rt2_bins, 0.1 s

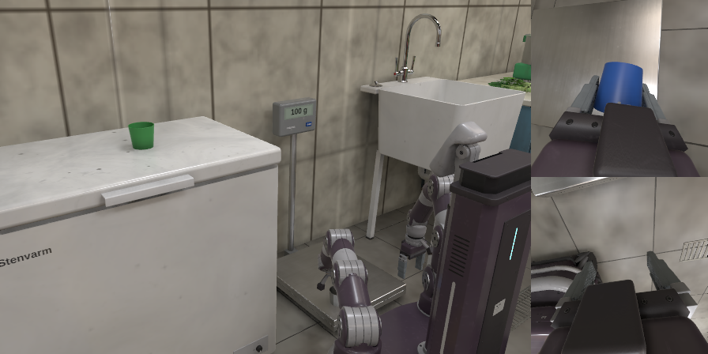R 289 -346 308, -1 1 -100, 0 -100 -1, 94. L 524 -232 183, 20 -67 -71, -96 3 -29, 71. Camera -623 989 1284, 76 -54 -36, -58 -82 0

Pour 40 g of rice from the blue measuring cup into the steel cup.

0 128 128 128 128 128 128 0 128 127 127 138 127 128 89
